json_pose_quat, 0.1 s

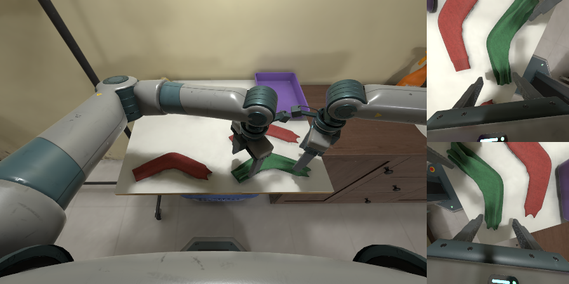R 439 -298 887, 0 0 -100, 89 -46 0, 86. L 420 -103 886, 0 0 -100, -88 -48 0, 87. Base. Head 0 56. Camera 126 -3 1444, 56 0 -83, 0 -100 0
{"right": {"position": [0.439, -0.298, 0.887], "rotation": [0.002, 0.854, 0.520, 0.000], "gripper": 0.086}, "left": {"position": [0.420, -0.103, 0.886], "rotation": [0.003, -0.859, 0.512, 0.000], "gripper": 0.087}, "base": [0.000, 0.000, 0.000], "head": [0.000, 0.977]}

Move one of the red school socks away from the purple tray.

{"right": {"position": [0.460, -0.296, 0.887], "rotation": [0.002, 0.854, 0.521, 0.000]}, "left": {"position": [0.442, -0.101, 0.886], "rotation": [0.002, -0.859, 0.512, -0.001]}, "head": [0.001, 0.977]}
